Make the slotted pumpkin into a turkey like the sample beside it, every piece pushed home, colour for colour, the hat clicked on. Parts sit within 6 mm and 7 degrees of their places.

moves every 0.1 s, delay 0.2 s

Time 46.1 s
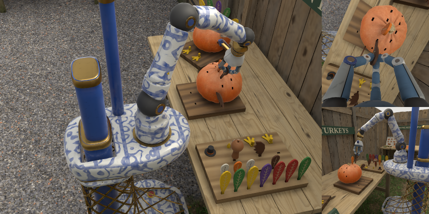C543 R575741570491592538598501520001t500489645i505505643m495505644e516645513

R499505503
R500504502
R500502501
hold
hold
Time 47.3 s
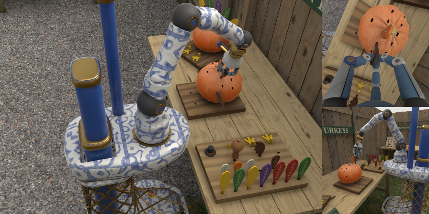C543 R574746574491592538598501520001t500489645i505505643m495505644e518647515

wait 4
Rt500511494i488492491m513492491
R500501500t500501500i499500500m501500500
Rt500499500i501500500m499500500
Rt500499500i501500500m499500500
R500501501t500498499i501500499m499500499
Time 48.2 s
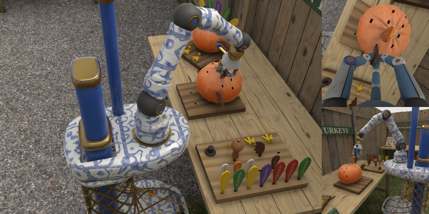C543 R574749575491592538598501520004t500488645i506506644m494506645e519648518

R500499500t500498499i502501499m498501499
R501492496t500490500i509505501m490505501
R502484491t500485501i514507502m485507502
R503479487t500489501i513506502m486506502
R504480484500500501500t500495501i509504502
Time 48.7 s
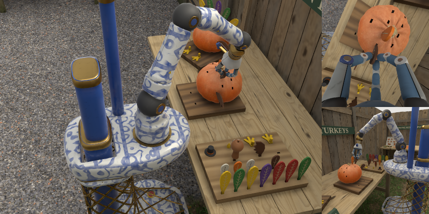C543 R574747574491592538598501520017t500480645i512509644m488509645e519647517

R506486474498504503500i505502501
R508494464496508506500m498501501
R509500459494512508500
R510504459493514508500
R509506461493514508500
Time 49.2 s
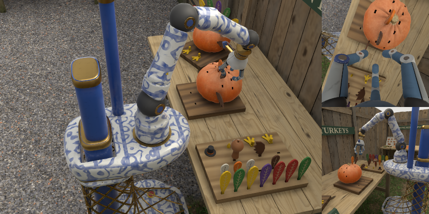C543 R577740560489593536599507512039t500472646i523514646m477514647e516645511

R508507463492515508500
R508508465492515508500
R507508467492515508500
R507509469491515507500
R507509470491515507500
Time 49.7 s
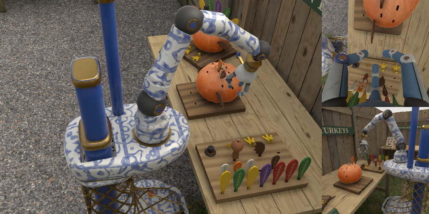C543 R581743539483595527596522481039t500472646i524514646m476514647e521646510

R507509470491514506500
R507509470491514506500e512507506
R506509471491515506500e512508507
R506509472491515505500
R506510471491515505500
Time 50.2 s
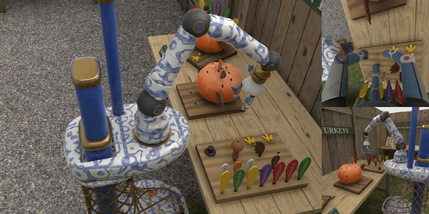C543 R585748522477596517583528452039t500472646i524514646m476514647e527649511

R507510470490515504500
R507511470490515504500
R506512471490515504500
R506512470490515504500
R506513468490515503500
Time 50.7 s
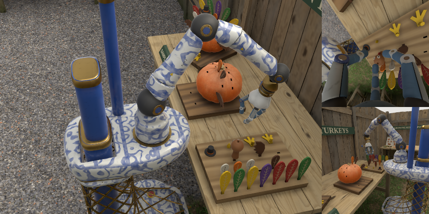C543 R588754505472596508562524425039t500472646i524514646m476514647e535655513

R507514468490514502500
R507516466489514502500
R507518464489514502500
R506520463489514502500
R505522465491512501500
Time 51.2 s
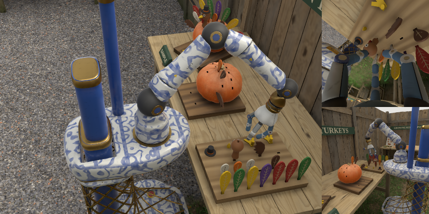C543 R592762487467594498537511408039t500472646i524514646m476514647e545663513

R504523470493508501500
R502519480496504500500
R501514490
R499507496
R499502499
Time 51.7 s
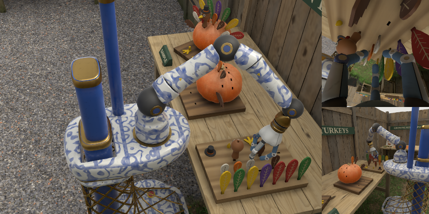C543 R594774471464593492521500402039t500472646i524514646m476514647e555674510

hold
hold
hold
R499506500t500505500i496497500m506497499
R497513499t500511500i491494500m510494499
R496518499t500512500i490494500m511494500e506510503
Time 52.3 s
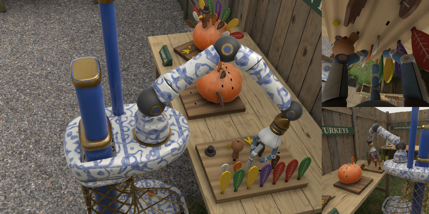C543 R594775471464593492521500402039t500472646i524514646m476514647e556674510

R496519499t500512500i490494500m510494500
R497515500t500503499i496498499m504498499
R497511500t500512494i484491491m515491491
Rt500501500i497498500m503498500
R500501500t500507497i493495496m508495496
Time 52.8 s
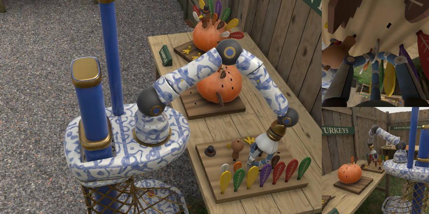C543 R592784470464593492522500402012t500486647i513507646m488507647e559679511

Rt500517490i484489488m517488487
Rt500527482i474482476m527482475
R500494500t500525484i477484479m524483478
R500488500i475484478m523483479
R499481500m524483477
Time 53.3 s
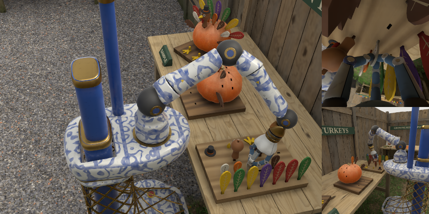C543 R592785470464593492522500402001t500489645i506505643m495505643e559679511

R499476500t500523485m524484478
R500475499i476484479
R500479499
R500488500
hold
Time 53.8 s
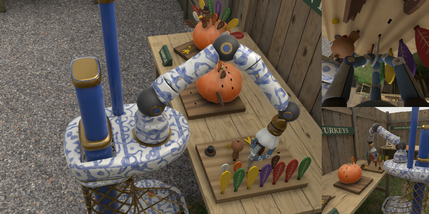C543 R592775470465593492522499402001t500489645i506505643m495505643e555673511

hold
hold
hold
R500489501501499500500i476485479
R500478503503497500500
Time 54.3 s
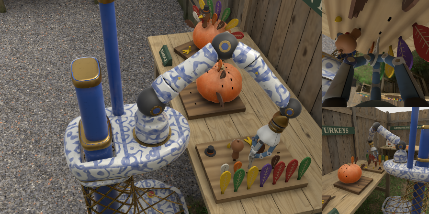C543 R592772470465593492522499402001t500489645i506505643m496505643e554672511

R499471508506493500500
R498468513509490500500
R498469517511488499500
R497471520512487498500
R497475523512486498500
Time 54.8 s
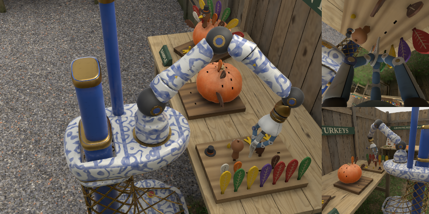C543 R591758475466594497533509406001t500489645i506505643m496505643e548665509

R497480524512486498500
R497483524512487498500
R496485524512487497500
R496487525512487496500
R496489525512487496500
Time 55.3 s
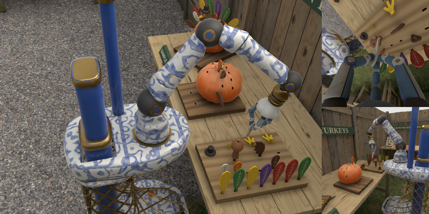C543 R590746488470595510557526422001t500489645i506505643m496505643e539656506

R496491525511486496500
R497493525511486495500
R496494526511487494500
R496495526511487494500
R496497526511487494500
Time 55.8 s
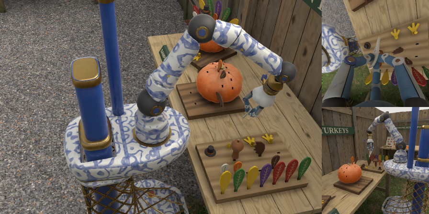C543 R588741502474594522578534447001t500489645i506505643m496505643e532651504

R495499526511487494500
R495499526511487493500
R495501527510487492500
R495503528510487492500
R495504528510487492500
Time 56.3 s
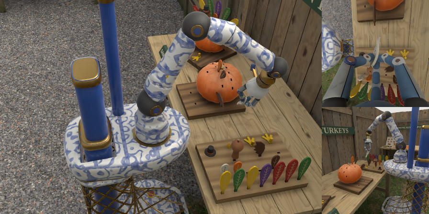C543 R585740518479591535592531475001t500489645i506505643m496505643e527648503

R495506528510487491500
R494508530510488490500e496498505
R494510532509488490500e497499506
R493512533509488490500
R493515531508490491500
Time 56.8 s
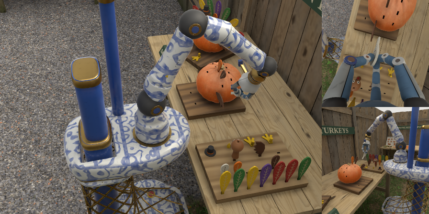C543 R583743532483588545598518501001t500489645i506505643m496505643e524646504

R494515528506492493500
R495512522504495496500
R497509514502498498500
R498505509
R499504506
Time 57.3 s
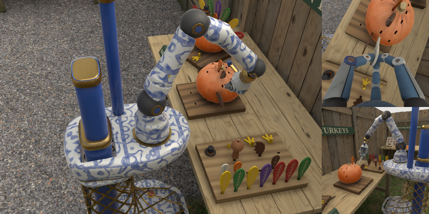C543 R580750549487584553598503520001t500489645i506505643m496505643e525647506

R499502504
R499501502
hold
hold
hold
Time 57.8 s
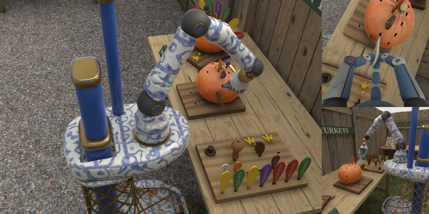C543 R579752552487583554598502520001t500489645i506505643m496505643e526648507

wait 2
R499502504
R498503508
R498504508
R499504506
R499504505
R499503505
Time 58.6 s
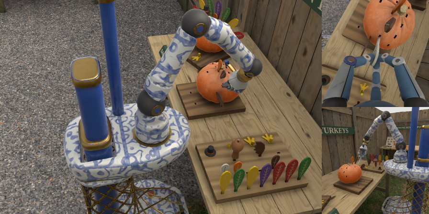C543 R578754555487583554598502520001t500489645i506505643m496505643e526648508

R499503504
R499502503
R499501502501500500500
hold
hold
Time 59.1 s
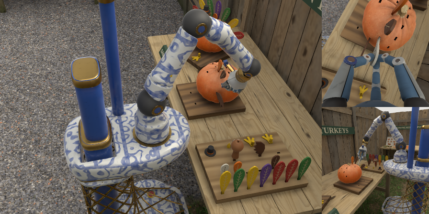C543 R578756557487583554598502520001t500489645i506505643m496505643e527649509

hold
hold
R499503504
R499506508
R498507509
R498506509
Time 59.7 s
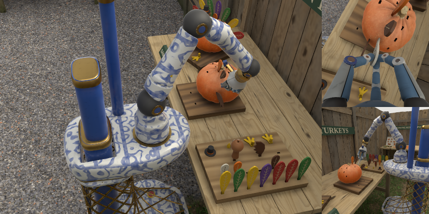C543 R577756558487583554598502520001t500489645i506505643m496505643e528649510

R498506509
R498506508
R499504505
hold
hold
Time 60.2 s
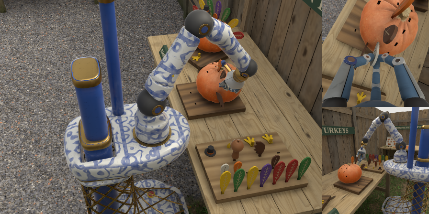C543 R576760563487583554598502520001t500489645i506505643m496505643e529651512

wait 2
Rt500512494i487491491m513491491
R500501501t500500499i499500500m501500500
Rt500499500i501500500m499500500
Rt500499500i501501500m499501500
Rt500499499i501501499m499500499
R500499499t500498499i502501499m498501499
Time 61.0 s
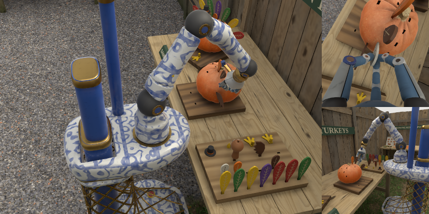C543 R576760563487583554598502520005t500487645i507506644m494506644e530651512

R501493494t500490500i509504501m490504501
R503486487t500484501i514507502m484507502
R505482480t500488502i514506503m485506503
R506481475499501501500
R508485465496506503500i505502501m495502501
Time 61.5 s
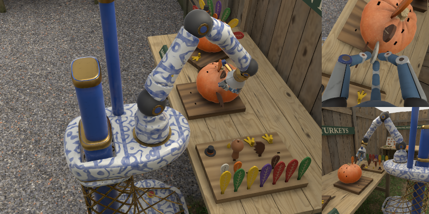C543 R577757561487583554598502520023t500477645i515510644m486510645e528650511

R509489457494512505500
R509493456493514505500
R509495457492515505500
R509497460492516505500
R508498463492516505500
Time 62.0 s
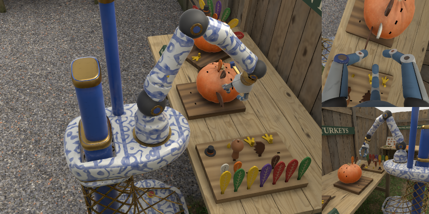C543 R581750541490586550600509505041t500471647i524514646m476514647e524646504

R507499465492516505500
R507499466492517504500
R507500466492517504500
R507500467493516503500e500501502
R508501468493517503500e501501502
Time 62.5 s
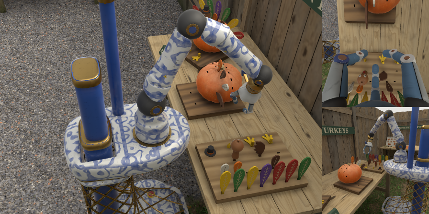C543 R586749520496592539595516472041t500471647i524514646m475514647e522645501

R507501469493517502500
R507501467493517502500
R506502467494517502500
R507502468494517501500
R507502467494518500500
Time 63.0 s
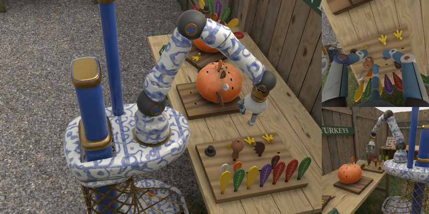C543 R590750501502596528579515441041t500471647i524514646m475514647e523646501

R507503467494518500500
R507504466494517500500
R508505463495517500500
R509505462495518499500
R509508460495518499500
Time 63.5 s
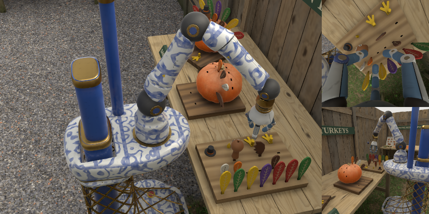C543 R594752482508598516555509417041t500471647i524514646m475514647e526647500

R509510457495517498500
R509513459496514498500
R508514465497510498500
R506514477498506499500e517511496
R503512488e512509499
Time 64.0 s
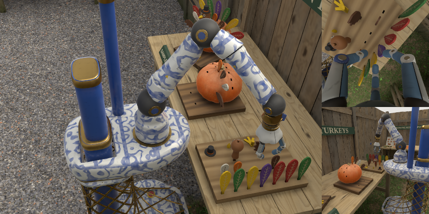C543 R599757460513599505526501404041t500471647i524514646m475514647e535652497

R501507496
R500502499
hold
hold
hold
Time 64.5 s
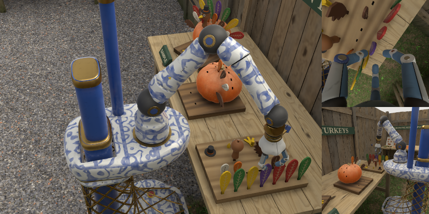C543 R601762453514599503521500402041t500471647i524514646m475514647e540656496

R500511501t500506500i496498500m505497500
R500522502t500511500i491495500m509494500
R502528502t500512500i490494500m510494500
R502529501t500512500i490494500m511494500
R501526500t500501499i497498499m503498499
R501519500t500509496i490494495m511494494
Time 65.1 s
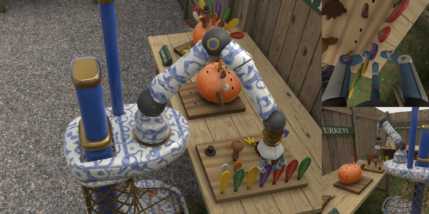C543 R601770453514599503521500402024t500481647i518510647m482510647e544659495

R500510501t500503500i498499500m502499500
Rt500500501i498499501m502499501
Rt500496501i500499502m495502502
R500499500t500503499i498498499m502497499
R500494500t500516492i485490489m516490489
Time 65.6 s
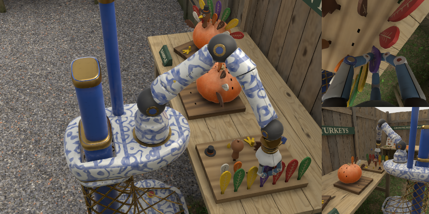C543 R602778454514599503521500402009t500487647i511507646m490507646e548662493

R500488500t500525486i474485479m528484479
R500481500t500526483i474483477m527483477
R500476499t500524484i477484480m522484480
R500475500t500523486i478485481m522485481
R500479500t500522486i479486482
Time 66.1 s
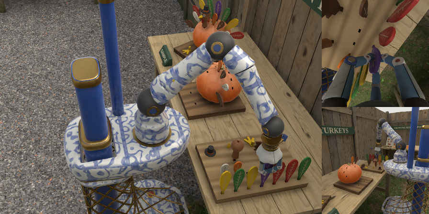C543 R602773454515599503521500402001t500489645i506505643m495505643e546660494

R501488500t500521487m521485482
Ri479486483
hold
Ri480486483
Rm520486483
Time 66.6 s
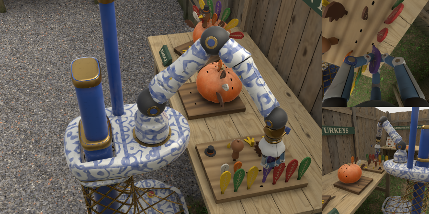C543 R602765454515599503521500402001t500489645i506505643m495505643e542657495

hold
Ri480486484
Rt500520488
R499498501
R499490505500499500500
R498482511500498500500
R497476523500495501500
R496474534500492501500
R494475541499489501500
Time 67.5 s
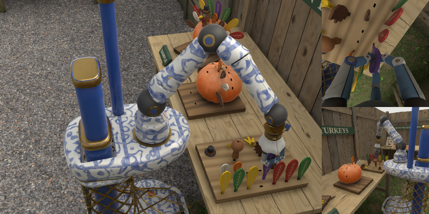C543 R601761456515599503523499403001t500489645i506505643m495505643e539655497

R493476545499487501500
R494478546499485501500
R494480546499484502500
R493481547500484502500
R493481548500483502500
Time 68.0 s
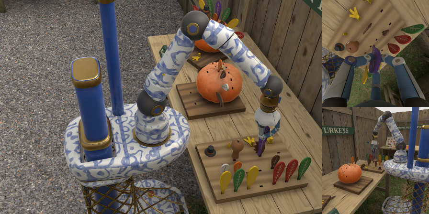C543 R598747478513599504543498410001t500489645i506505643m495505643e524647503

R493483547500482502500
R494484546500482501500
R494485546500483501500
R493486545500483501500e493499508
R494486545501482501500
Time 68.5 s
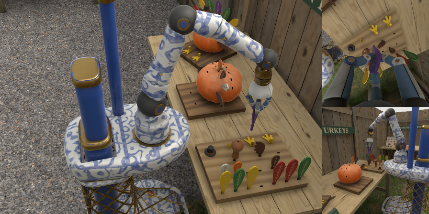C543 R594738504509599506570498429001t500489645i506505643m495505643e515643505

R494486544501482501500
R493488544500483501500
R493489545501483501500
R494488546501482501500
R494488546501482501500
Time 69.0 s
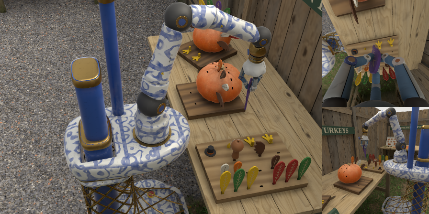C543 R590730529505600507590499456001t500489645i506505643m495505643e512643509

R493489548501483501500
R493490549502483500500
R493491549502483500500
R493491549501484501500
R493492550501485501500
